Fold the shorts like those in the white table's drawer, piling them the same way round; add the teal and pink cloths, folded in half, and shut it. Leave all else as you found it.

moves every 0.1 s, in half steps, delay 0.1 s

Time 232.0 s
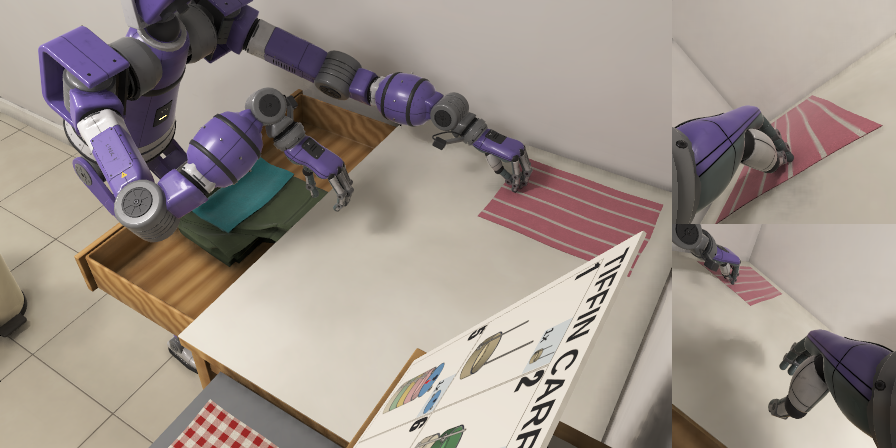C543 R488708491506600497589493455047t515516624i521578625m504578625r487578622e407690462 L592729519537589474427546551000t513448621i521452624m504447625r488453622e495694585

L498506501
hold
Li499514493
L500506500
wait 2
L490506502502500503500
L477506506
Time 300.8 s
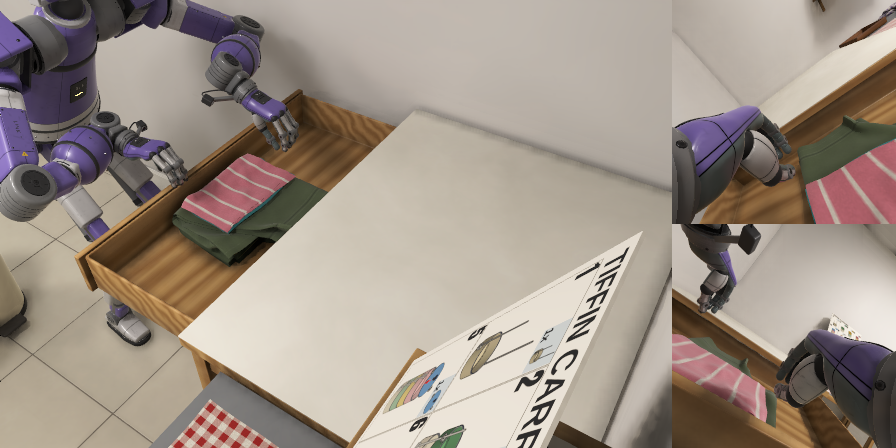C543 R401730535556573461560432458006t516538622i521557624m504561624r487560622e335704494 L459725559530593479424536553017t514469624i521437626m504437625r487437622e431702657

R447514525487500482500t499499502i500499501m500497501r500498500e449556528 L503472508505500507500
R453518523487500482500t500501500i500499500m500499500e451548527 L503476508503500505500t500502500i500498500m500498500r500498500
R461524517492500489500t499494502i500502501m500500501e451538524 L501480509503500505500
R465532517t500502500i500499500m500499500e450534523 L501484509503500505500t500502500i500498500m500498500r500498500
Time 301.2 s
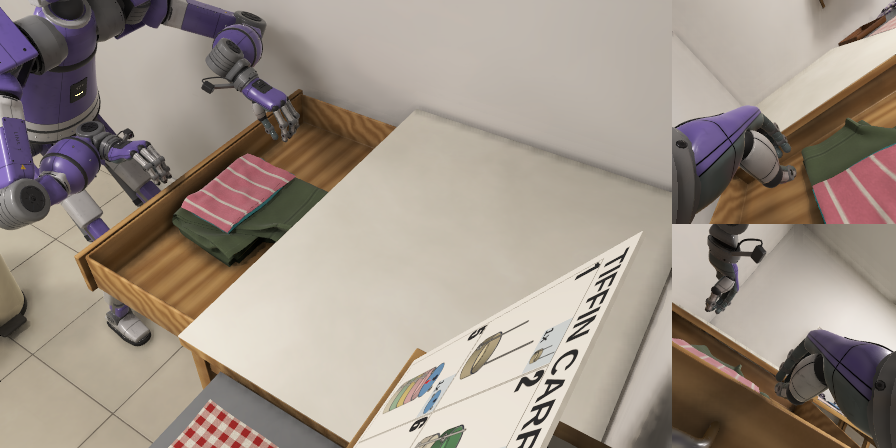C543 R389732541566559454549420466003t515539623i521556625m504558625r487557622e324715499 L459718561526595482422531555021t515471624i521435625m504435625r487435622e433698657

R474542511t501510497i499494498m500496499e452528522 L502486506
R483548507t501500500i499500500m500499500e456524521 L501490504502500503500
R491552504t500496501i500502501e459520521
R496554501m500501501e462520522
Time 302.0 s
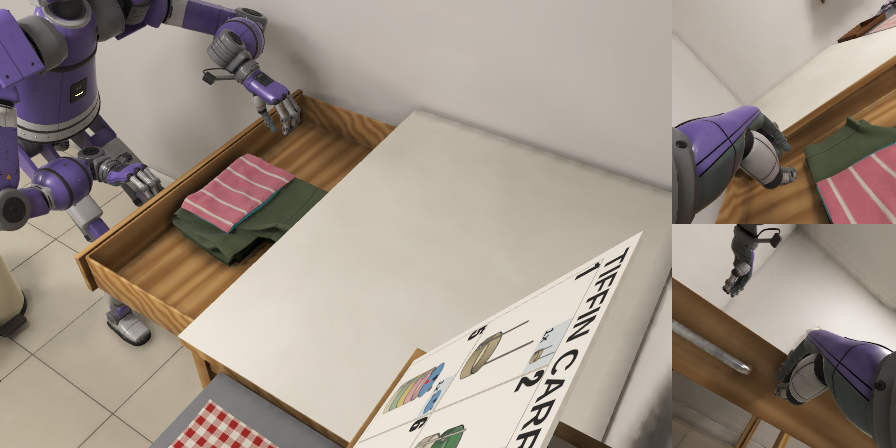C543 R383752543567557453547418467004t515538624i521557626m504557625r487557622e307726509 L459715563523596484421528555025t515473624i521433626m504433625r487433622e434696657

hold
hold
R508500494
R516500489
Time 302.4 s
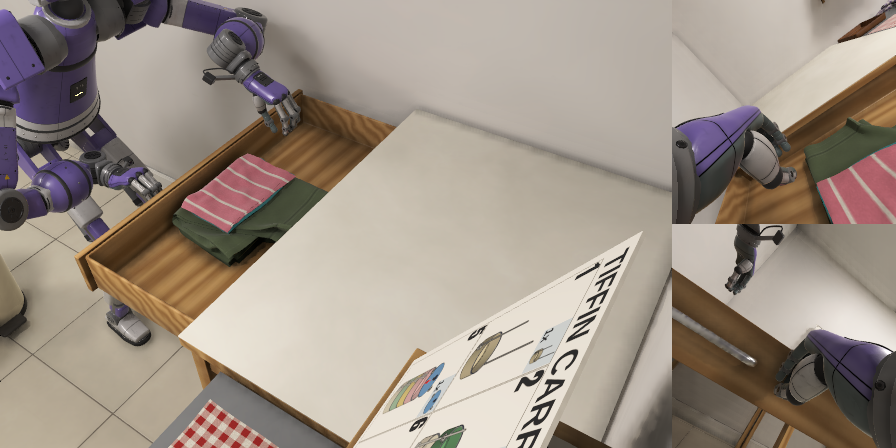C543 R384753543567557453547418467004t515538624i521557626m504557625r487557622e306726509 L459715562523596484421528555025t515473624i521433626m504433625r487433622e434696657

R520500486
R520500486
R523500484
R523500484m500502501
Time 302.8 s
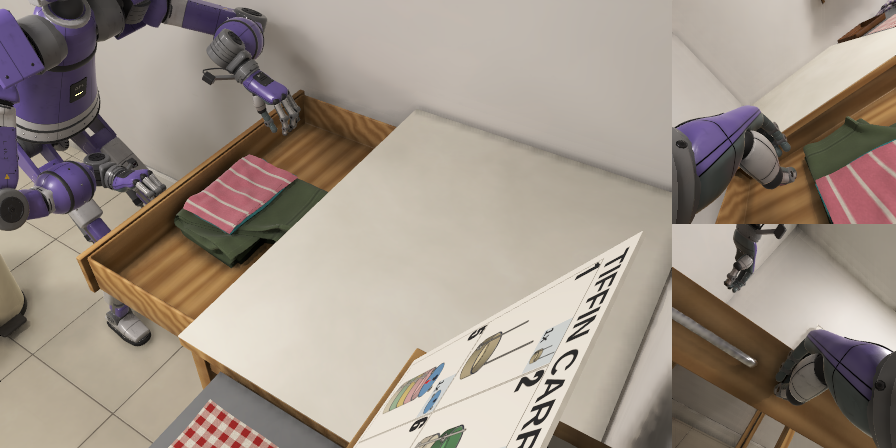C543 R387753541567557453547418467003t515538624i521557625m504555625r487557622e307726508 L459715563523596484421528555025t515473624i521433626m504433625r487433622e434696657

R525500483m500503501
R526500482
R530502479
R534502476m500504501e519490489
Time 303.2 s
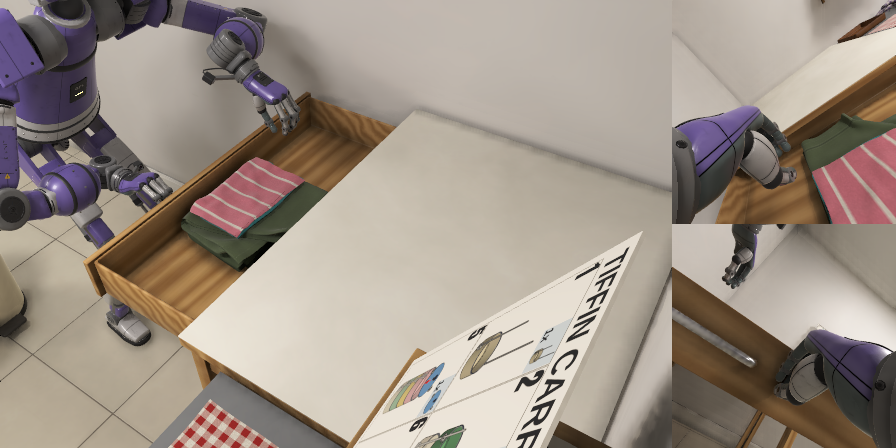C543 R391753538567557453547418467003t515537624i521556625m504555625r487557622e308725507 L459715563523596484421528555025t515473624i521433626m504433625r487433622e434696657

R541500471e524488486
R548500467m500504502
R551500465
R556500461m500505502
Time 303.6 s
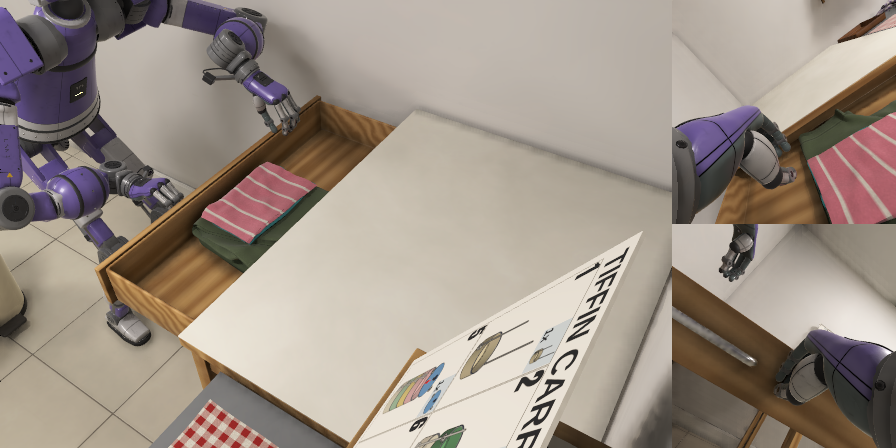C543 R400754532567557453547418467004t515537624i521557625m504556625r487557622e312723505 L459715563523596484421528555025t515473624i521433626m504433625r487433622e434696657

R557498460
R559500459e531486488
R561498458500500500500e534484489
R561500458m499505502e533486492
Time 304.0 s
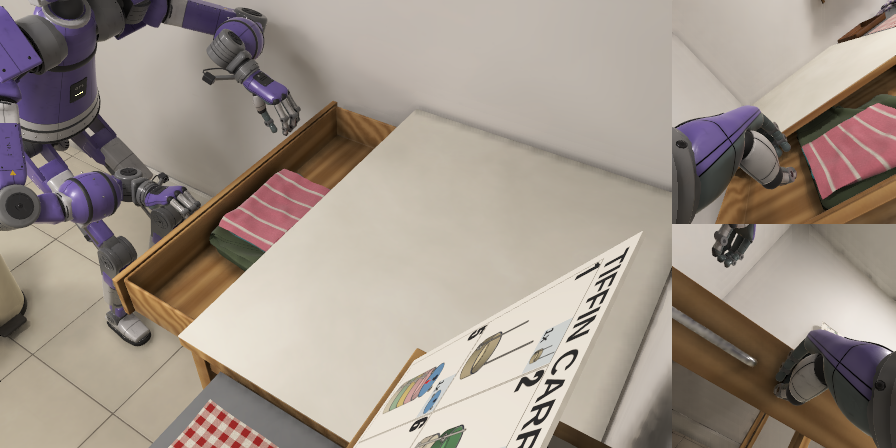C543 R412754523567557453547418467004t515537624i521557625m504556625r487557622e317721503 L459715563523596484421528555025t515473624i521433626m504433625r487433622e434696657

R559498459e531488493
R559500459e531488495
R558498457e532488497
R555500459m500505502
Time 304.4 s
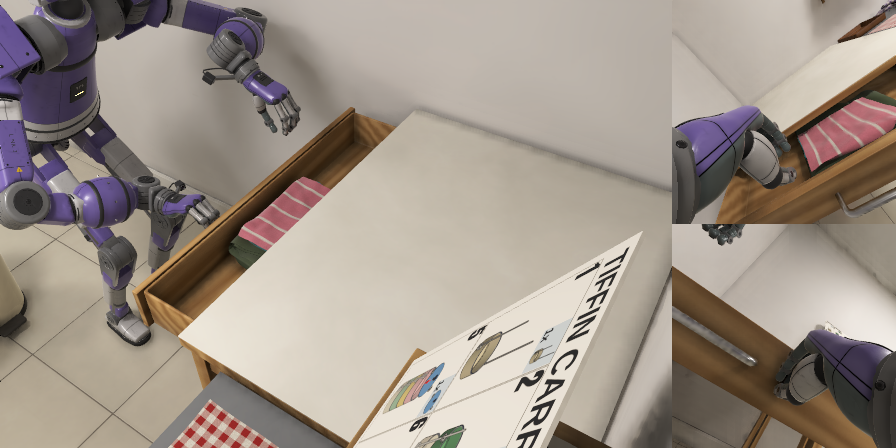C543 R424754515567557453547418467004t515537624i521557625m504556625r487557622e324719502 L459715563523596484421528555025t515473624i521433626m504433625r487433622e434696657

R551500462
R549500466m500505502
R544498469
R539500473
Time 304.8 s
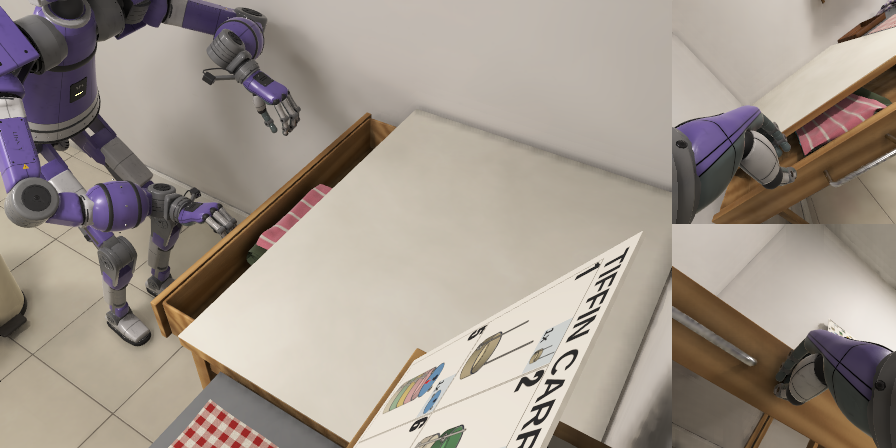C543 R434754508567557453547418467004t515537624i521557625m504557625r487557622e330717503 L459715563523596484421528555025t515473624i521433626m504433625r487433622e434696657

R534500476e524490500
R530500479
R526500482
R521500485
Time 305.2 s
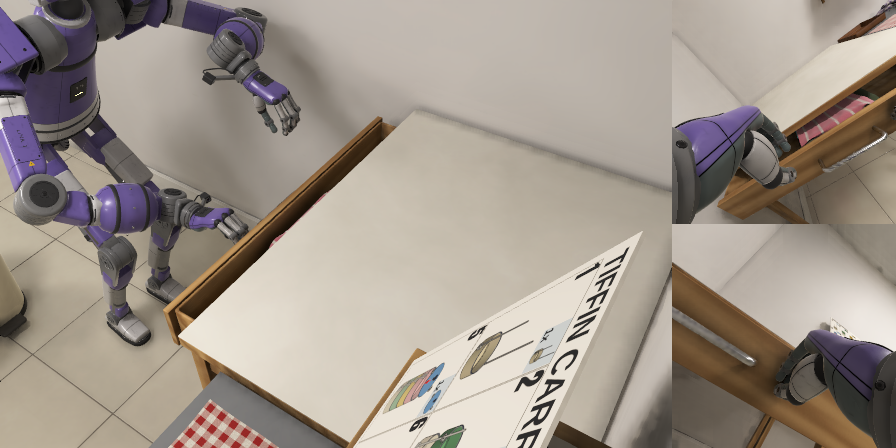C543 R440753503567557453547418467004t515537624i521557625m504557626r487557622e335716503 L459715563523596484421528555025t515473624i521433626m504433625r487433622e434696657

R515500490
hold
hold
hold
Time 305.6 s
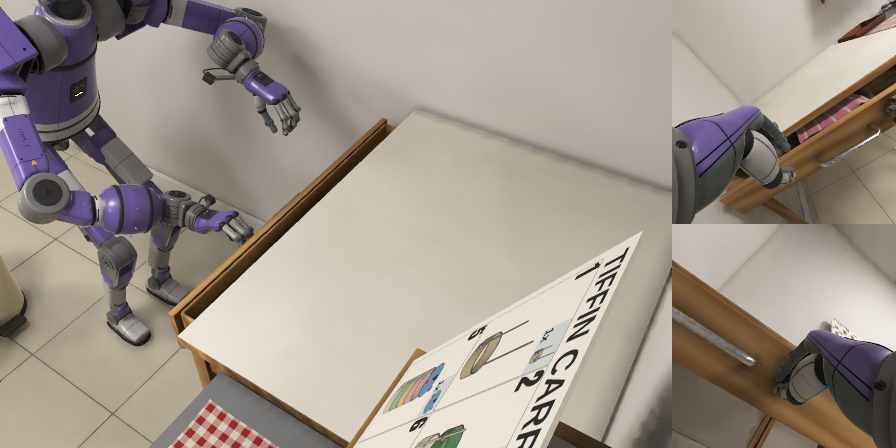C543 R443753501567557453547418467005t515537624i521557625m504557626r487557622e337715504 L459715562523596484421528555025t515473624i521433626m504433625r487433622e434696657

R518500487
R536500475m500503501
R548500467
R544500469e536488509
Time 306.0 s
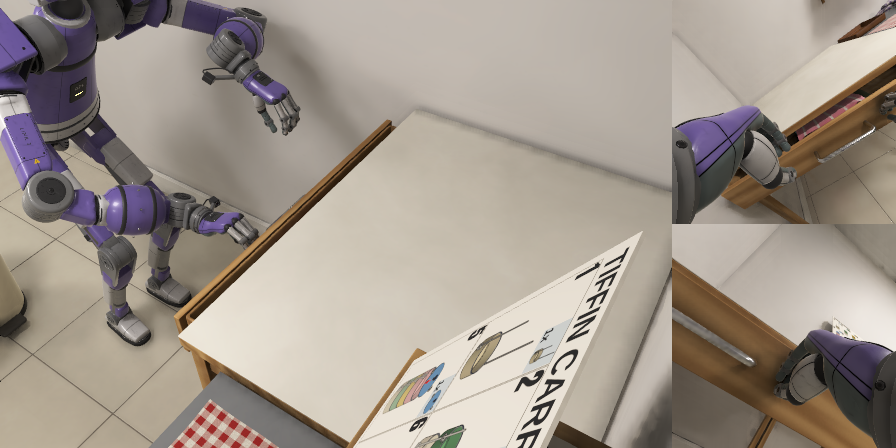C543 R448753498567557453547418467004t515537624i521557625m504556625r487557622e339715504 L459715563523596484421528555025t515473624i521433626m504433625r487433622e434696657

R538500474e533488509
R534500476e530490511
R533500477
R530500479
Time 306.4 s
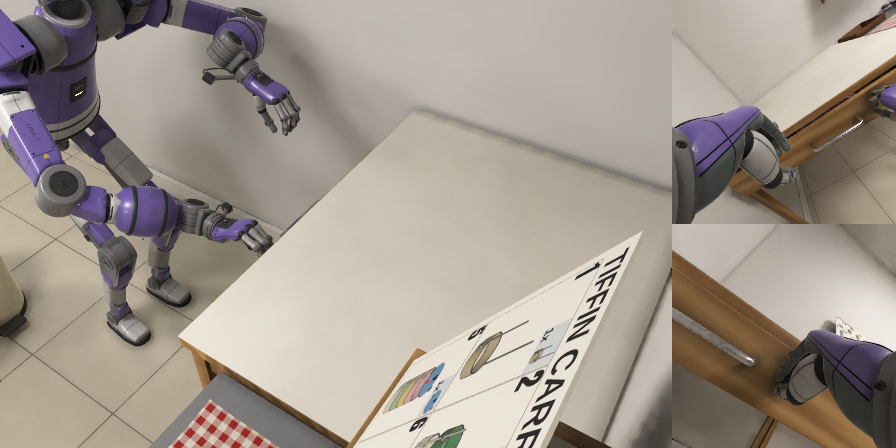C543 R455753493567557453547418467004t515537624i521557625m504557625r487557622e345713507 L459715563523596484421528555025t515473624i521433626m504433625r487433622e434696657

R525500483m499504501
R521500485
R520500486
R516500489
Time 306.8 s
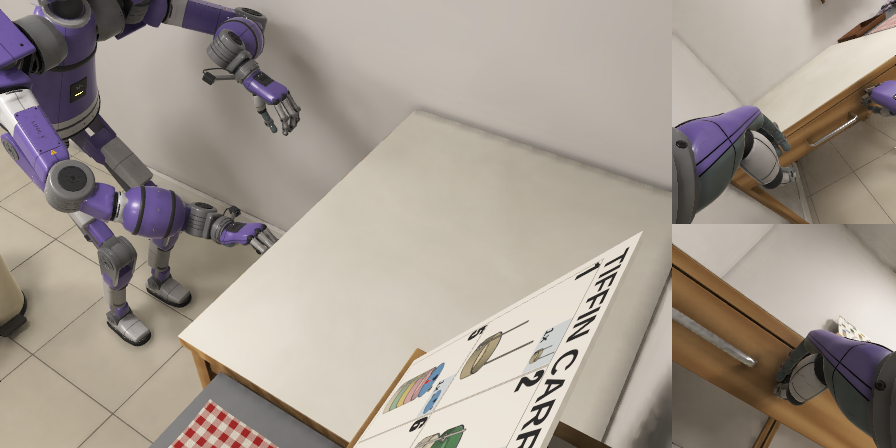C543 R460753490567557453547418467004t515537624i521557625m504557625r487557622e350712509 L459715563523596484421528555025t515473624i521433626m504433625r487433622e434696657

R512500489
R510500493
Rm500504502
hold
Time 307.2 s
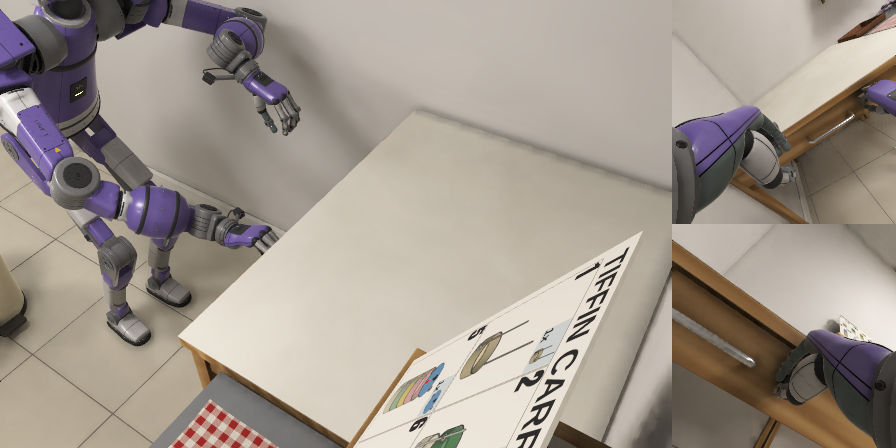C543 R462753488567557453547418467004t515537624i521557625m504556625r487557622e352712511 L459715563523596484421528555025t515473624i521433626m504433625r487433622e434696657

hold
R487500506t500499501i500501500m500506502r500501500 Lt500503500i500497500m500497500r500497500
R474500516t500498501i500502500m501507502r500502500 L500500500
R464500522t500498500m501503500 L497500500t500505500i500495500m500495500r500495500
R464496525t500498500i500502500m500499499r500502500e470502477 L494500499t500503500i500498500m500498500r500498500
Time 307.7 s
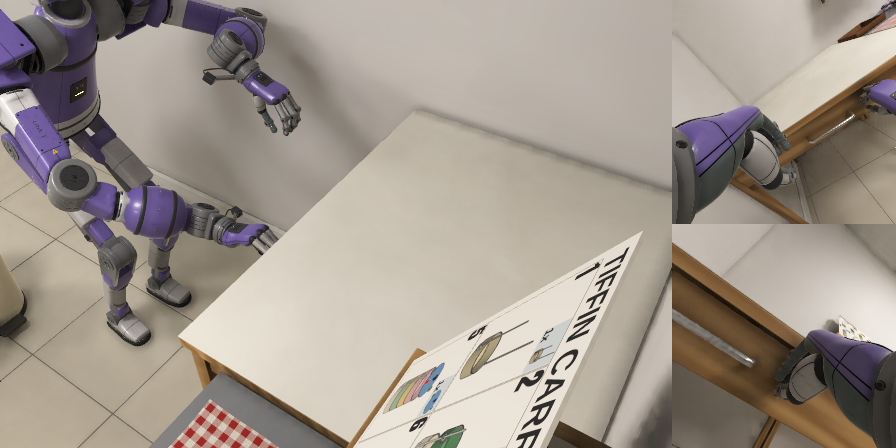C543 R460753489567557453547418467008t515536625i521558625m504561627r487558622e350712509 L459715562523596484421528555029t515475624i521431626m504431625r487430622e434696657

R461496527t500494500i500506500m500502499r500506500 L494500499t500507500i500494500m500494500r500494500
R458496527t500497500i500502500m500499499r500502500 L494500499t500503500i500498500m500498500r500498500
R453496528t500493500i500506500m500505499r500506500 Lt500507500i500493500m500493500r500493500
R451492527t500498500i500501500m500501500r500501500 L494500499t500502500i500498500m500498500r500498500
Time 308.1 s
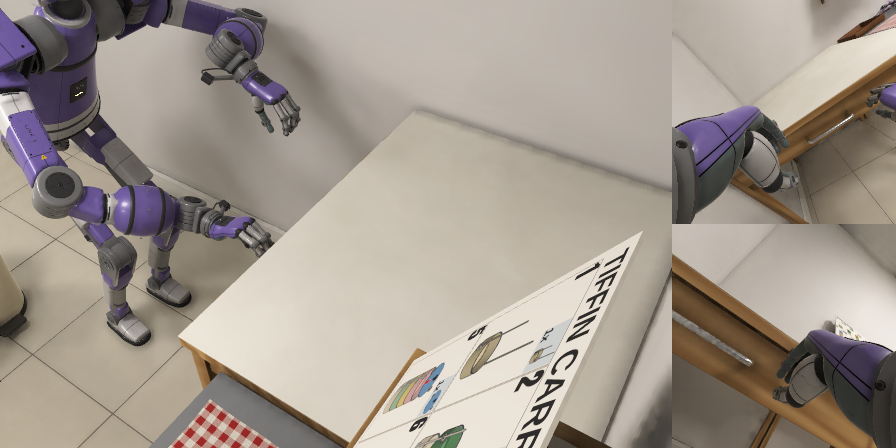C543 R452752495567557453547418467015t515532625i521562625m504562626r487563622e343713505 L458715562523596484421528555040t515481624i521426626m504426625r487425622e434696657

R451492527t500494500i500507500m500507500r500506500e463500482 L494500499t500507500i500493500m500493500r500493500
R451492527t500499500i500502500m500502500r500502500e466498482 L494500499t500502500i500498500m500498500r500498500
R451492524t500493500i500507500m500507500r500507500 L496500498t500507500i500493500m500493500r500493500
R454494522t500498500i500501500m500501500r500501500 L494500499t500502500i500498500m500498500r500498500
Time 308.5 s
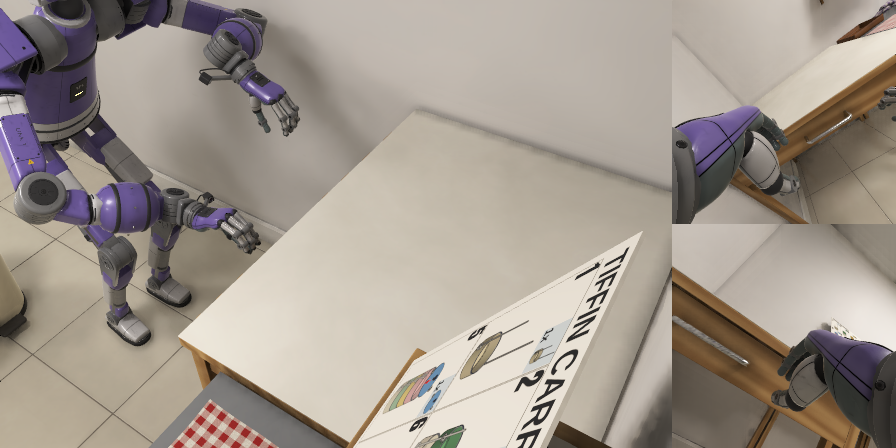C543 R442750501567557453547418467025t515527625i521567625m504567625r487567622e335713501 L457715562523596484421528555051t515486624i521420626m504420625r487420622e434697656

R459492521t500493500i500506500m500506500r500506500 Lt500507500i500494500m500493500r500493500
R460492520t500499500i500501500m500501500r500501500 L497500500t500502500i500499500m500498500r500499500
R460492520t500494500i500506500m500506500r500507500 L497500500t501507500i500493500m500494500r500494500
R462492519t500499500i500501500m500501500r500501500e477498492 Lt501502500i500498500m500499500r500498500
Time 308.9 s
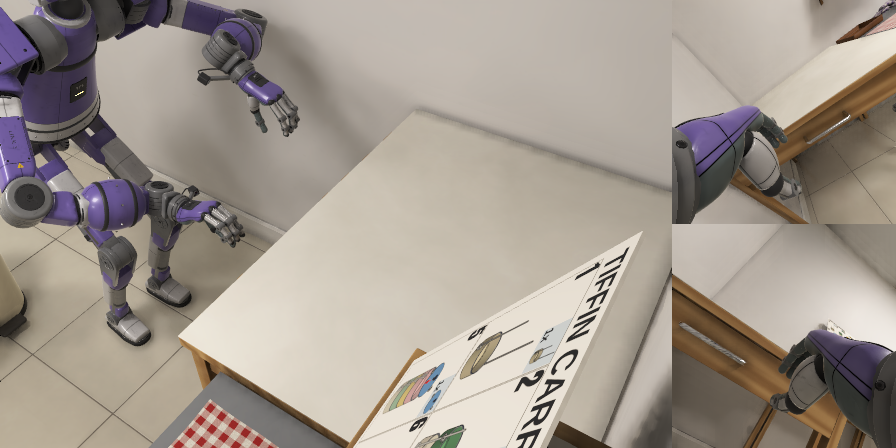C543 R432749505567557453547418467035t515522625i521572625m504572625r487572622e328714499 L456715562523596484421528555061t514491624i521415626m504415625r487414622e434697656

R465492520t500493500i500506500m500506500r500506500e480496492 L497500500t500507500i500493500m500493500r500493500
R465492517t500498500i500501500m500501500r500501500e481498494 L497500500t500502500i500498500m500498500r500498500
R465494517t500493500i500506500m500506500r500506500 L497500500t500507500i500493500m500493500r500493500
R467492516t500499500i500501500m500501500r500501500 L497500500t500502500i500498500m500498500r500498500
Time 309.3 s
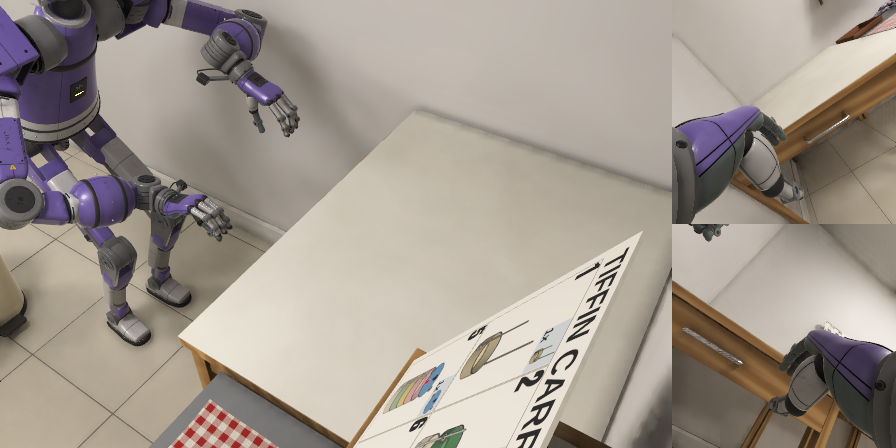C543 R425747509567557453547418467044t515517625i521576626m504576626r487577622e323714498 L456715562523596484421528555072t515497624i521409626m504409625r487409622e434697656

R471492515t500494500i500506500m500506500r500506500 Lt500507500i500493500m500493500r500493500
R473494514t501490500i500510500m500510500r500510500 L497500500t500510500i500490499m500489500r500491499
R483496507t501485500i500515500m500515500r500515500 Lt500512499i500489499m500488500r501491500
Rt500483500i500517500m500517500r500515499 Lr500493500
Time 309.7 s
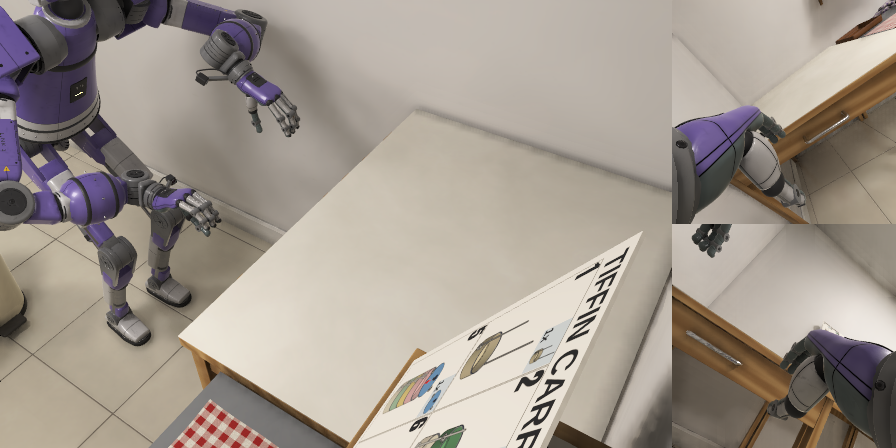C543 R418746512567557453547418467056t515511625i521582626m504583626r487583622e319714497 L455715562523596484421528555088t515505624i522401626m504402626r487402622e434697656

Rt500483499i500517499m500517500r500516500 Lr500495500
Rt500487498i500512498m500513499r500510500
Rr500507500
Rr500504500
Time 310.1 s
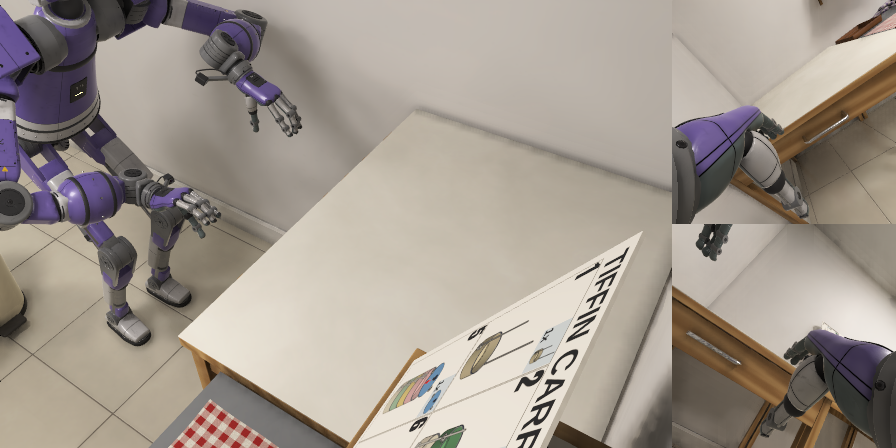C543 R418745513567557453547418467096t515490624i521605625m504604626r487603622e318714497 L455715562523596484421528555096t515512623i521396625m504394625r487394622e434697655

Rm500501500
hold
hold
hold
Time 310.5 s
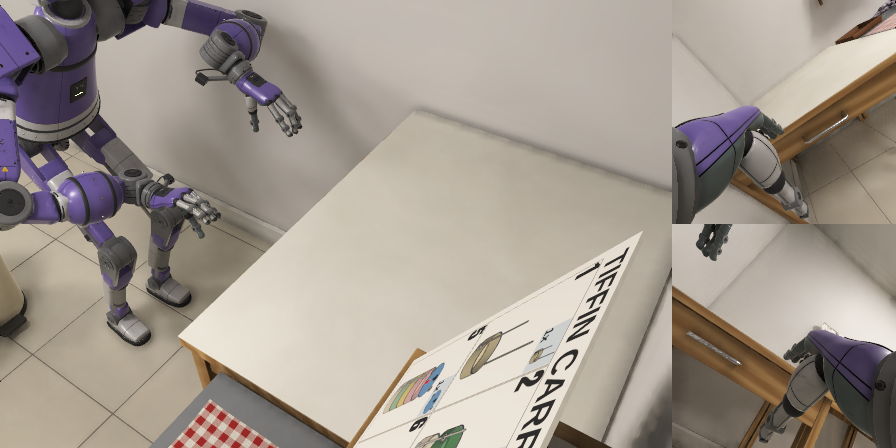C543 R418745513567557453547418467096t515488623i521601626m504607625r487607622e318714497 L455715562523596484421528555096t515512623i521396625m504394625r487393622e434697655

hold
hold
hold
hold
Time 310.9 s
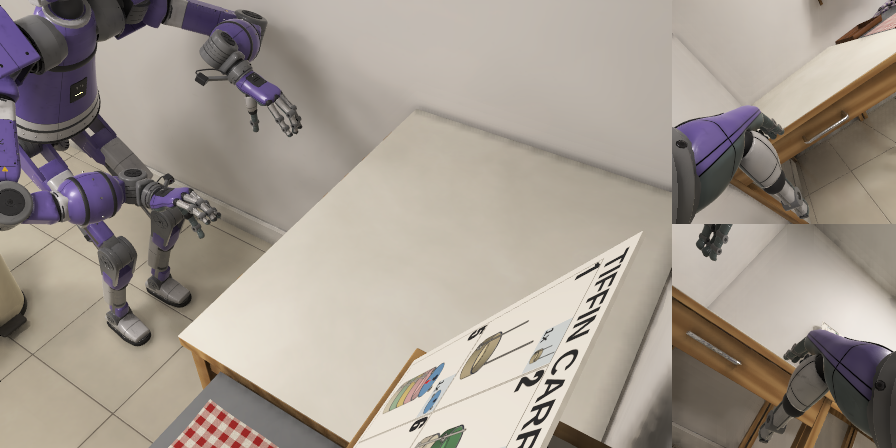C543 R418745513567557453547418467096t515488623i521601626m504607625r487607622e318714497 L455715562523596484421528555096t515512623i521396625m504394625r487393622e434697655

done
